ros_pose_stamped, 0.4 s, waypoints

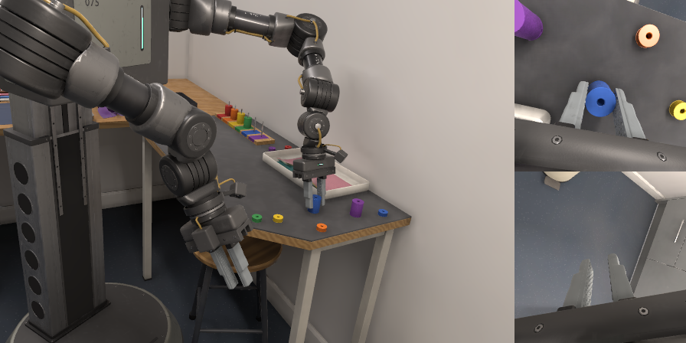R 609 -178 90, 52 5 -85, 85 10 53, 21. L 549 299 30, 24 -11 -97, -43 -90 0, 31. Base. Camera 918 -718 563, -44 81 -40, 85 52 10
right_pose: {position: {x: 0.6085, y: -0.1776, z: 0.0905}, orientation: {x: 0.641, y: 0.717, z: 0.202, w: 0.184}}
right_gripper: {position: 0.0208}
left_pose: {position: {x: 0.5486, y: 0.2991, z: 0.0298}, orientation: {x: 0.967, y: -0.217, z: 0.129, w: 0.028}}
left_gripper: {position: 0.0312}
base: {forward: 0.0000, left: 0.0000, turn_left: 0.000}

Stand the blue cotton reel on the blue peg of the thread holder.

right_pose: {position: {x: 0.6084, y: -0.1777, z: 0.0904}, orientation: {x: 0.641, y: 0.717, z: 0.203, w: 0.184}}
left_pose: {position: {x: 0.5434, y: 0.3023, z: 0.0769}, orientation: {x: 0.968, y: -0.213, z: 0.129, w: 0.028}}
left_gripper: {position: 0.0214}
